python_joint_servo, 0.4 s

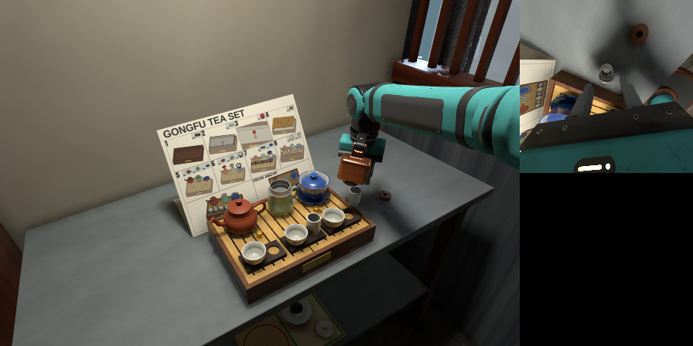R joints 12 -1 107 1 73 -146, 624 -122 897, 0 1 -100, -73 -69 -1, 47. Camera 76 397 1425, 76 -32 -57, -42 -90 -6
arm.servo_j([0.216, -0.017, 1.876, 0.009, 1.281, -2.546])
arm.gripper.move(0.047)

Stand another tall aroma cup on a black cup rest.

arm.servo_j([0.215, -0.010, 1.899, 0.004, 1.248, -2.544])
